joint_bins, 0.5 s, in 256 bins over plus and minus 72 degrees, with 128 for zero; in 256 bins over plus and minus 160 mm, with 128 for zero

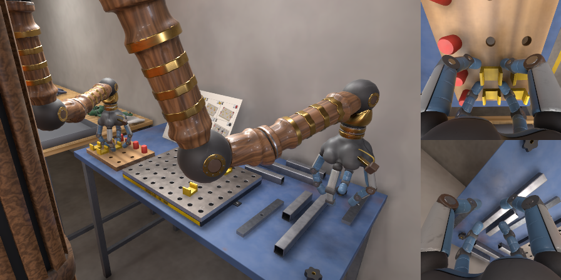R joints 36 14 -11 94 3 -108 -114, 574 -487 1005, 0 0 -100, 0 100 0, 59, tips 0 -40 179, 39 0 179, 0 40 179, -40 0 179. L joints 9 0 27 95 0 -95 9, 456 505 891, 0 0 -100, -72 -69 0, 61, tips 0 40 179, 40 0 179, 0 -40 179, -40 0 179. Torso joints 652. Base. Camera -163 -663 1454, 69 61 -39, 67 -74 1

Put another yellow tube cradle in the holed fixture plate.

128 128 128 128 128 128 128 78 128 128 128 128 128 128 128 128 128 128 128 128 128 128 128 128 128 128 128 65 128 123 128 123 128 128 128 133 128 133 128 128 128 128 128 128
